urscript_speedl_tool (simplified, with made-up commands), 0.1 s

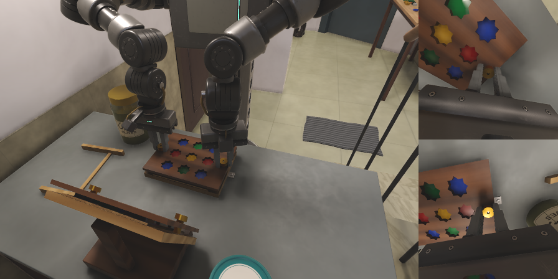R -162 468 528, 0 100 0, -95 0 30, 20. L 20 470 458, 0 100 0, 99 0 10, 22. Base. Camera 517, -3 65 76, 100 4 0

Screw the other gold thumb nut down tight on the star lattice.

right: speedl(in_tool([-0.004, 0.001, 0.000, 0.00, -0.01, 1.56]), a=5)
right: rq_move(255)
left: speedl(in_tool([0.000, 0.000, 0.000, 0.00, 0.00, 1.59]), a=5)
left: rq_move(254)
set_base([0.000, 0.000, 0.00])
